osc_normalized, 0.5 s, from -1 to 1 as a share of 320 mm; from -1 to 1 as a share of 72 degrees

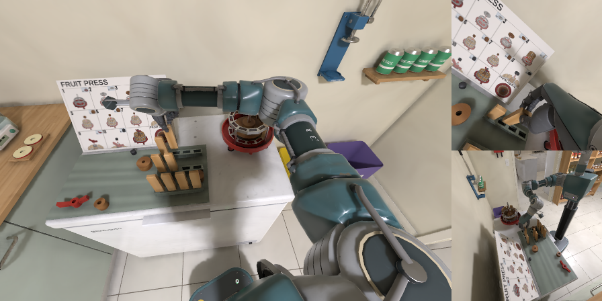R 629 -54 182, 0 0 -100, 94 -35 0, 7, tips 15 36 124, 24 57 126, 6 58 125, -9 40 61, -20 38 55. Base. Camera 123 -38 606, 56 -29 -77, -46 -89 0

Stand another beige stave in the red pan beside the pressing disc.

[0.013, -0.239, 0.094, -0.003, -0.005, -0.007, 1.00, 0.000, 0.000, 0.000, 0.000, 0.000, 0.000, 0.000, 0.000, 0.000, 0.000, 0.000, 0.000, 0.000, 0.000, 0.000, 0.000, 0.000, 0.000]
